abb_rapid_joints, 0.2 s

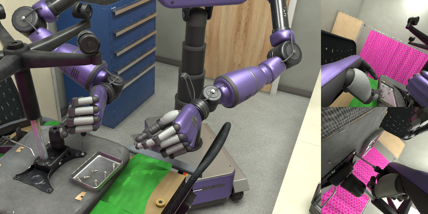R joints -2 66 -45 120 -54 -90 20, 560 -748 909, 25 -96 10, 97 25 0, 0, tips 61 113 179, 36 74 111, 9 70 111, -18 66 103, -39 65 96. L joints 45 -4 -82 71 -24 -17 135, 657 -450 837, -8 -91 -41, -97 17 -19, 24, tips 26 -47 218, 36 -117 220, 4 -76 130, -17 -70 115, -37 -68 104. Torso joints 508. Camera 1647 -705 1605, -81 26 -52, 29 96 2
T_ROB_R: MoveAbsJ [-1.7,65.5,-44.6,120.0,-54.4,-90.4,19.6], vmax, fine, tool0;
T_ROB_R: g_MoveTo 0.0;
T_ROB_R: Set_thumb [61.1,113.4,178.7];
T_ROB_R: Set_index [36.0,73.9,111.1];
T_ROB_R: Set_middle [9.4,70.5,111.5];
T_ROB_R: Set_ring [-17.5,66.3,102.6];
T_ROB_R: Set_little [-38.5,65.1,95.6];
T_ROB_L: MoveAbsJ [45.4,-3.6,-81.8,70.8,-24.5,-16.7,135.1], vmax, fine, tool0;
T_ROB_L: g_MoveTo 23.8;
T_ROB_L: Set_thumb [26.3,-46.8,218.0];
T_ROB_L: Set_index [35.5,-117.1,219.7];
T_ROB_L: Set_middle [3.6,-76.3,129.5];
T_ROB_L: Set_ring [-17.1,-70.3,115.5];
T_ROB_L: Set_little [-37.3,-68.0,104.4];
Set_torso [507.5];

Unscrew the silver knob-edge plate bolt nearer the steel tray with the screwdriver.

T_ROB_R: MoveAbsJ [-2.4,67.6,-44.8,120.5,-54.5,-87.9,21.6], vmax, fine, tool0;
T_ROB_R: Set_thumb [60.6,114.6,178.0];
T_ROB_R: Set_index [36.1,74.2,111.1];
T_ROB_R: Set_middle [9.4,71.1,111.0];
T_ROB_R: Set_ring [-17.6,66.4,102.2];
T_ROB_R: Set_little [-37.9,66.0,95.0];
T_ROB_L: g_MoveTo 23.9;
T_ROB_L: Set_thumb [26.4,-46.8,218.0];
T_ROB_L: Set_index [33.5,-117.4,219.6];
T_ROB_L: Set_middle [3.2,-76.5,129.8];
T_ROB_L: Set_ring [-17.2,-70.4,115.2];
T_ROB_L: Set_little [-37.0,-68.4,103.9];
